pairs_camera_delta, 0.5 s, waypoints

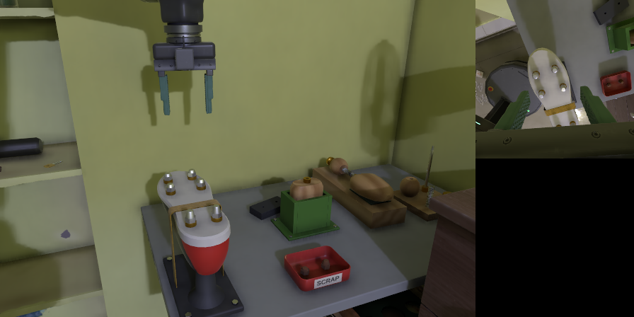R -97 -100 714, 1 94 35, 99 -5 11, 70. Camera 479, -1 -94 -35

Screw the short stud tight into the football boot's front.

done
